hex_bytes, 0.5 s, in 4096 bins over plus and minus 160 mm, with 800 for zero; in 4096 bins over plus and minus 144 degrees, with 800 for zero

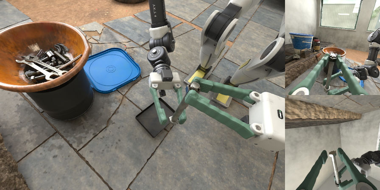R 116 368 168, 8 -4 -100, 100 2 8, 38. L 126 227 164, -91 0 42, 42 4 91, 22. Camera 747, 7 83 55, 100 -8 0

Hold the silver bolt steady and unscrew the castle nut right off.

800800800800800800B16800800800800800800FFF
